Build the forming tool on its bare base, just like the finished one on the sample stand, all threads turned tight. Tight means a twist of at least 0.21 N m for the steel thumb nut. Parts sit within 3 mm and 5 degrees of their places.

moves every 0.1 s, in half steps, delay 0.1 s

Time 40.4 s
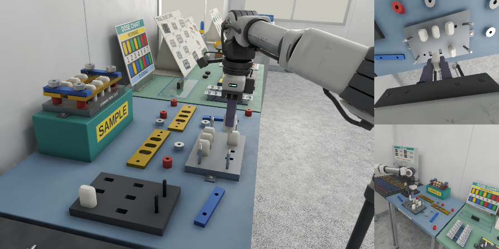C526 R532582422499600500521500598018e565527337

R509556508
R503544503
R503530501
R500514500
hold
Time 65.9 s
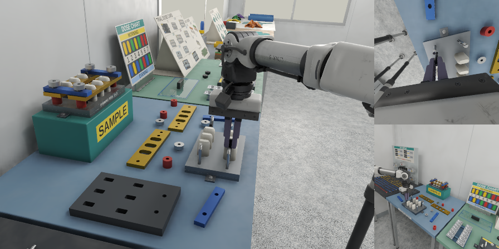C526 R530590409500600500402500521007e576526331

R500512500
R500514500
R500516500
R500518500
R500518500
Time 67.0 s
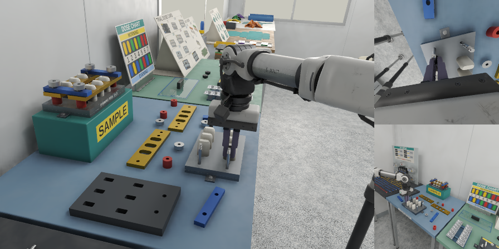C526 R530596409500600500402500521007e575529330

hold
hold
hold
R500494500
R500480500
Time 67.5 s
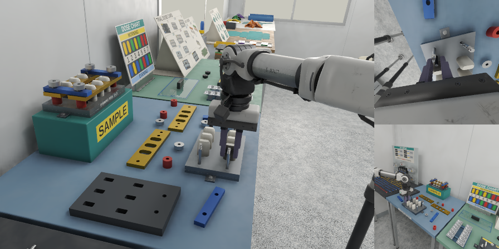C526 R530596409500600500402500521020e575529330

R496456499
R489430499e504476507
R471428501500500500515e494476513
R444448501e473486521
R417476504
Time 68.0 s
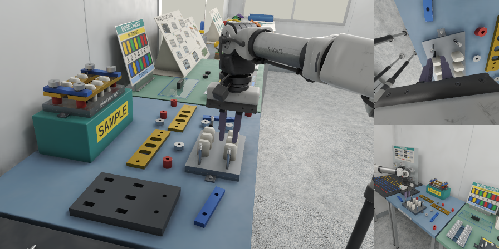C526 R528584409499600500402499521020e576524332

R403500504
R398514504
R400522503
R413530503
R432540503
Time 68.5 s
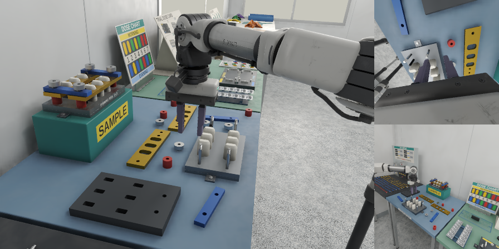C526 R504582410500600500402500521035e562526340

R454548502
R475554500
R489548499
R496536501
R500520500
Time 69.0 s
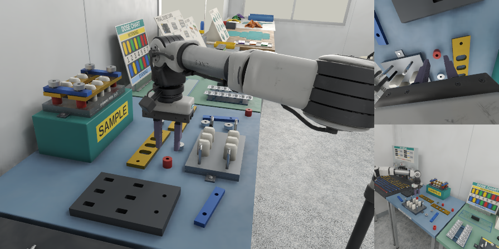C526 R492594410499600500402499521035e555532344

R500508500
hold
hold
R500508500e497512499
R500518500
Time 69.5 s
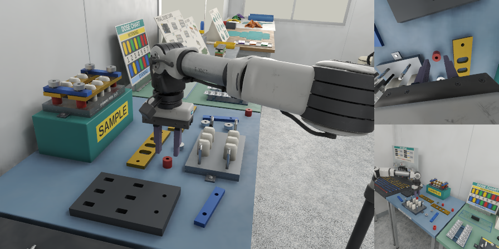C526 R492597410499600500402499521035e555533344

R500530500
R500536500
R501530502
R501518502500500500465
R500510500
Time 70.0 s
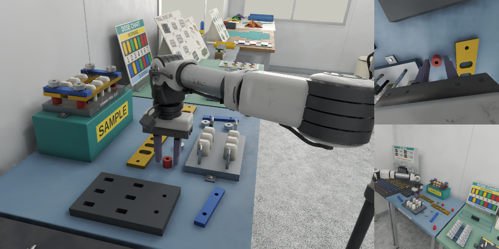C526 R492604410499600500402499521035e554537344

hold
hold
hold
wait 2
R503486501
R506472506
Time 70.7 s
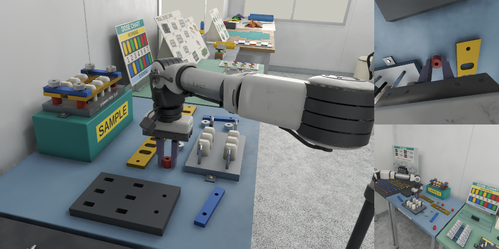C526 R492605410499600500402499521023e554538344

R519460525
R534456548
R548454564
R554454571
R558456574
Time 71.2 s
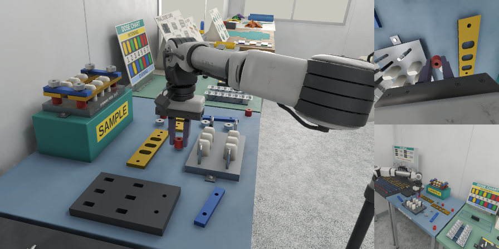C526 R501594421499600500402499521023e554532346

R558456576
R558456574
R555456573
R551462566e483478537
R543470555e483484533
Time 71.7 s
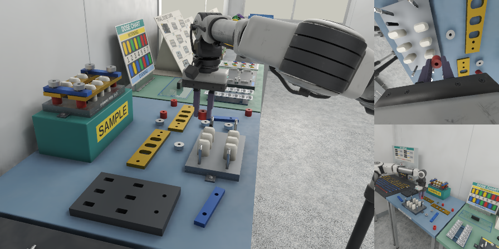C526 R515583440499600500402499521023e550523355

R530490541
R522510529
R511522513
R504520505
R500512500
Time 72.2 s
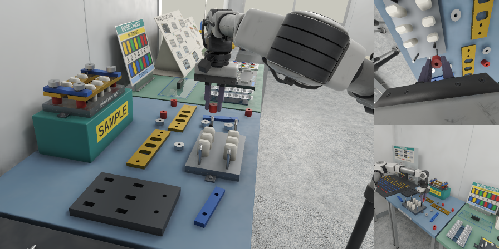C526 R522583448499600500402499521023e546521361

hold
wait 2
R500506500
R500512500
R500518500
R500520500
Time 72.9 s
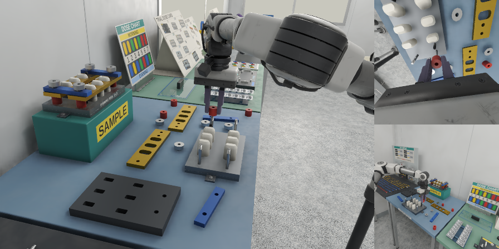C526 R522585448499600500402499521023e546522361

R500518500
R500516500
R500516500
R500514500
R500508500
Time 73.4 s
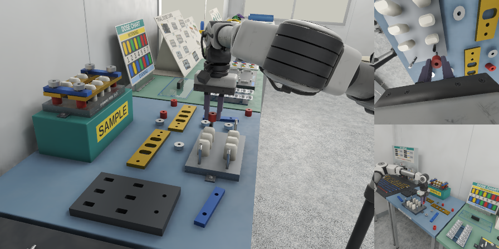C526 R522590448499600500402499521023e545524361

hold
hold
R500510500
R500522500
R500536500
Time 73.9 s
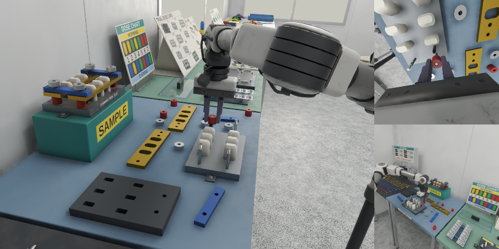C526 R522592448499600500402499521023e545525361

R500542500
R500534500
R500522500500500500512
hold
hold
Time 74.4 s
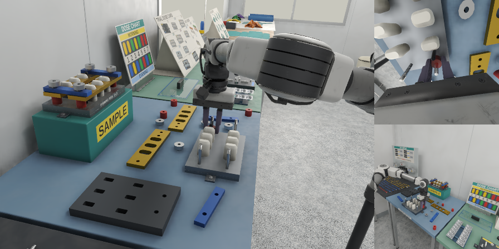C526 R522600448500600500402499521023e543528361

hold
hold
hold
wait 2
R500486500
R500466500
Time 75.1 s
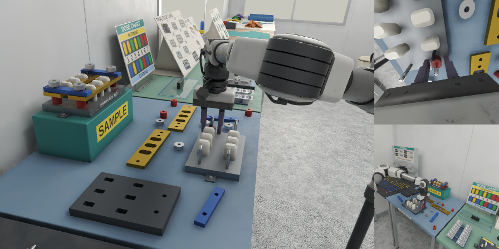C526 R522600448500600500402500521035e543529361

R503438501500504500500e510476499
R506420506500514500500e509474501
R516430522500538500500e498484513
R524456536500562500500
R534486548500582500500
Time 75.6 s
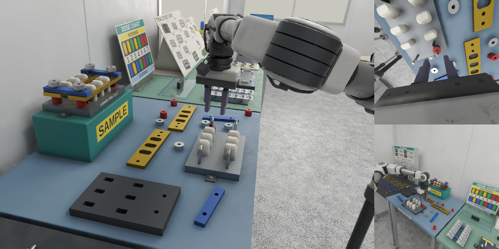C526 R524584451499600501408499539035e545523362

R539504555500592500500
R542512558500598500500
R541512556500598500500
R541512556500598500500e469532552
R543512555500598500500e470534556
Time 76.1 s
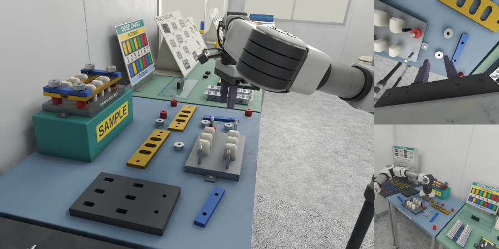C526 R534585465499600501468499595035e537528373

R541514556500598500500
R541514556500598500500
R541512556500598500500
R541512556500598500500
R542512558500598500500
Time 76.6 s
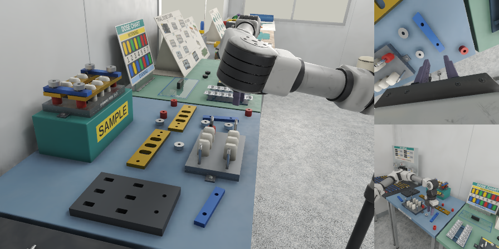C526 R545589480499600501553500584035e530535389

R541512556502596499500
R538512553502592499500e491528564
R536512547500584500500
R529520537500564500500
R519526525500544500500
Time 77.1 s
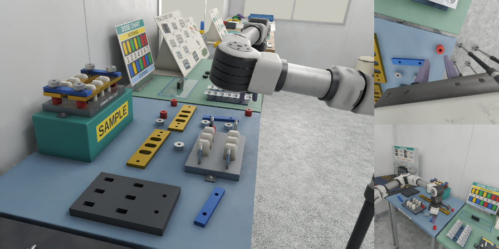C526 R555592494500600501598500519035e528541406

R508528512502522499500
R503522503
R502514499500500500500
R500504500
hold
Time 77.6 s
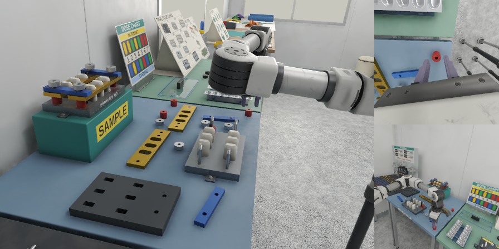C526 R557598496500600501600500505035e527544410

hold
R500508500
R500518500
R499528498500502500500
R499532498
R500528500
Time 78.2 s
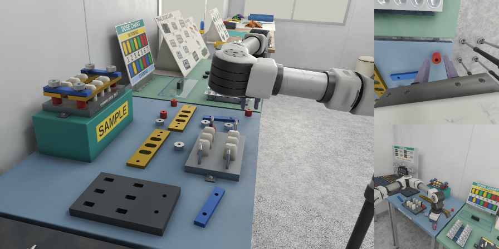C526 R557601496500600501600500505035e527546410

R500518500500500500465
R500510500
R500504500
hold
hold
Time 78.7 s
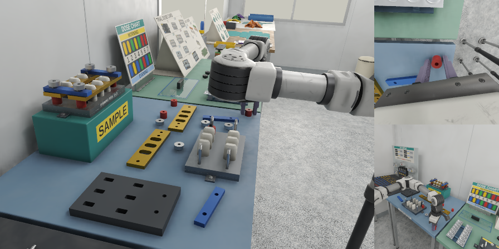C526 R557605496500600501600500504024e527548410

hold
hold
R499486496
R496472489
R486462463500506500500
R476462432500510500500
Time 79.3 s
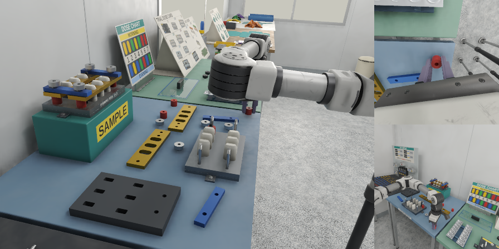C526 R557602495500600501600500504023e527546409

R467460412500512500500e508494401
R465462406499514498500
R465462404499514498500
R464460402498514501500
R464460402498514501500
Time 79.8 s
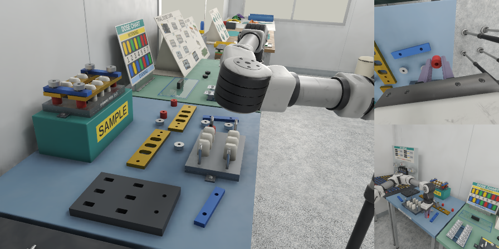C526 R549592474500600502600500493023e530544384

R465462404498514501500e543480400
R467464412498512501500e548468409
R473468423498510501500e545476424
R479480442498508501500e535490445
R485494461500506500500e529484461
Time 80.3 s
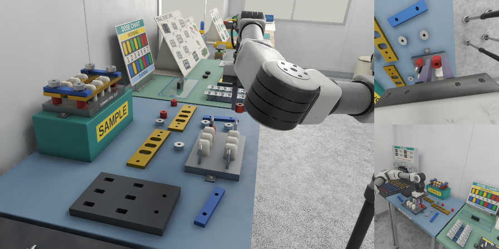C526 R540583450499600501598501482023e541539360

R491508480e520482477
R498516492e511482490
R500514500e504490499
hold
hold
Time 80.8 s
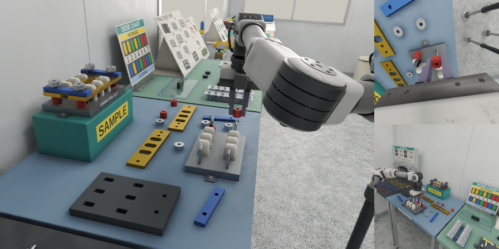C526 R538584444499600501598501479023e546536354

hold
R500506500
R500512500
R500518500
R500518500
R500518500
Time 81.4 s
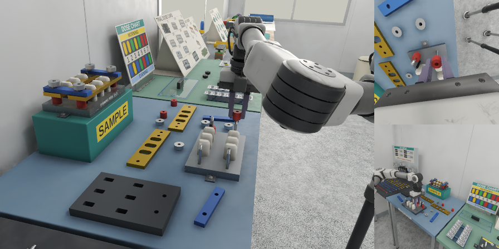C526 R538586444499600501598501479023e546537354

R500518500
R500516500
R500514500
hold
hold
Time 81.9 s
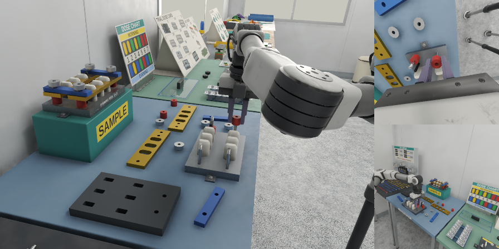C526 R538590444499600501598501479023e546539354

R500504500
R500498500
R499498498
hold
R502500499
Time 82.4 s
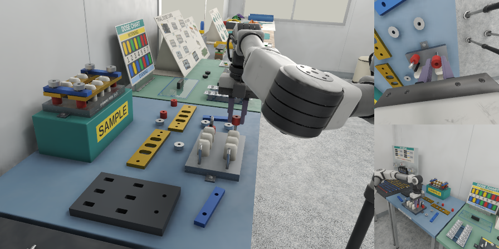C526 R538590444499600501598501479023e546538353

R503502501
R501502502
R499500503
R496500501
hold
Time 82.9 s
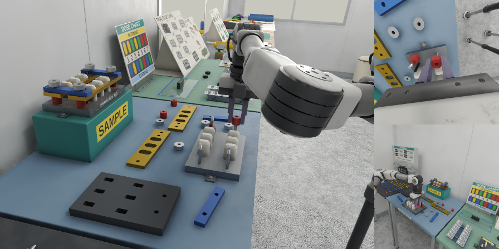C526 R538590444499600501598501479023e546538354

R499502498
R499502498500500500500
R502500499
hold
R501500502
hold
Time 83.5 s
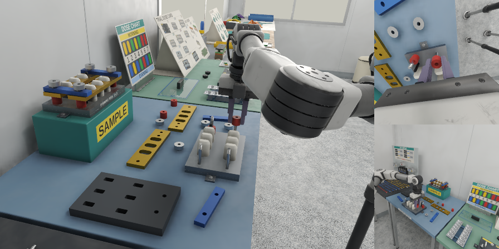C526 R538590444500600501598501479023e546539353

R499504503
R500506500
R500506500
hold
hold
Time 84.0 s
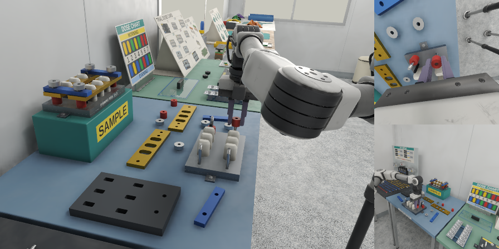C526 R538591444500600501598500479023e545539354

hold
R500510500
R500522500
R500536500
R500540500
R500534500
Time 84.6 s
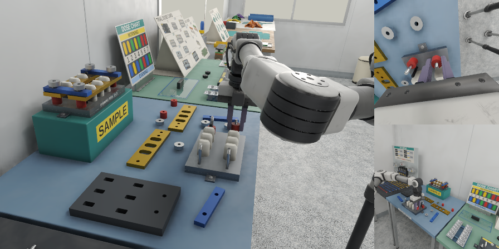C526 R538597444500600501598500479023e545541353

R500522500500500500512
hold
hold
hold
hold
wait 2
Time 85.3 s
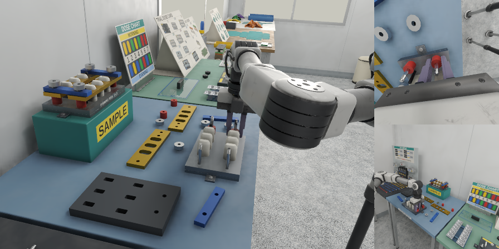C526 R538600444500600501598500479023e545543353

hold
hold
hold
R500484500
R500464500
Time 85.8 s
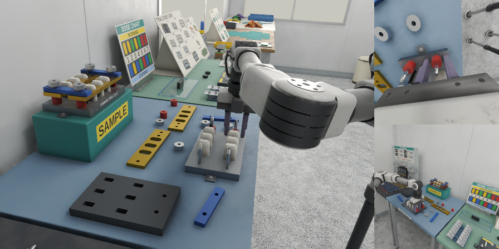C526 R538600444500600500598500479035e545543353

R495432504
R486412509500502500500
R462422525500506500500
R436448544500510500500
R416478559500512500500
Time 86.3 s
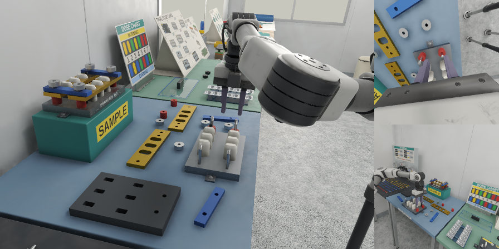C526 R533583448499600501597501476035e544535356

R410498565500512500500
R406506566500512500500
R406508566500512500500
R404508567501514502500
R406508566501514502500
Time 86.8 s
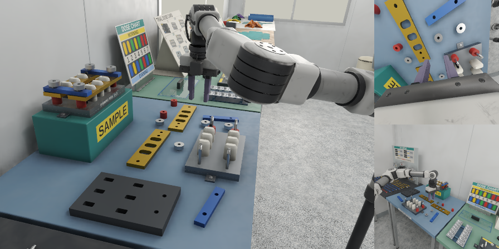C526 R509581465500600501594500466035e534535375

R406510566501512502500
R410512565501512502500
R423526554501512502500
R441538540501508502500
R464552524501504502500
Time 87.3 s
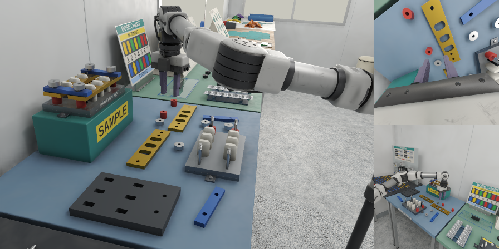C526 R487585480500600501590500456035e529537398

R479558513501502502500
R491550505
R499534503
R502516499
hold
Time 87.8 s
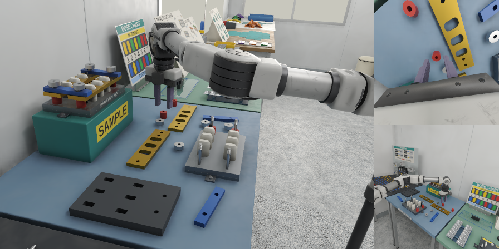C526 R483596483500600501589501454035e527543403

hold
hold
R498510501
R498520501
R498530501
R500534500
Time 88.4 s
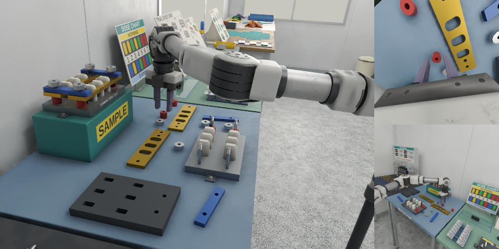C526 R483599483499600501589501455035e527545403

R500528500
R500520500500500500465
R500510500
hold
R500502500
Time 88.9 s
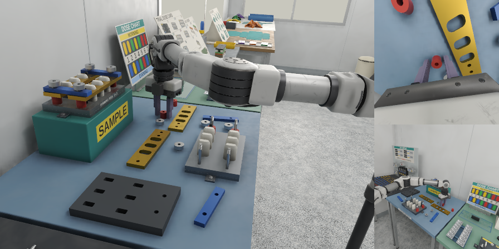C526 R483605483499600501589501455035e527548403

hold
hold
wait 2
R499484498
R499462498
R500428500e504472499
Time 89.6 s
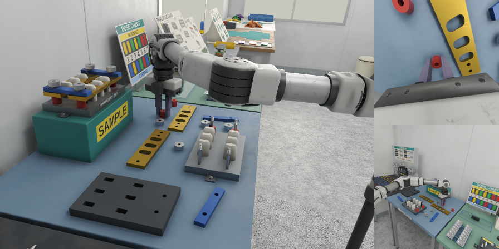C526 R483603483499600501589501455023e527547403

R500404500
R501390497
R506390487
R521408462500496500500
R537434433500494500500
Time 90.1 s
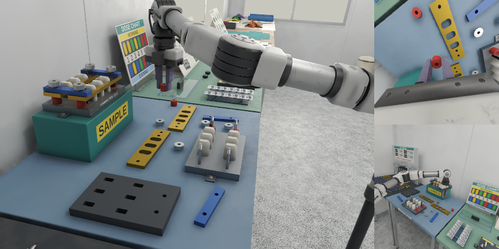C526 R484577481499600501589501455023e528536403

R549462412500492500500
R555478404499490498500
R558488399499490498500
R558490399499490498500
R558490399499490498500e549482398
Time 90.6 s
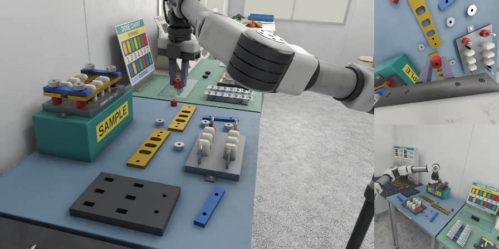C526 R498569458499600501592502462023e534531379

R558490399499490498500e562472398
R560490399499492498500e567476403
R560490399499492498500
R558490399499490498500
R558490399499490498500
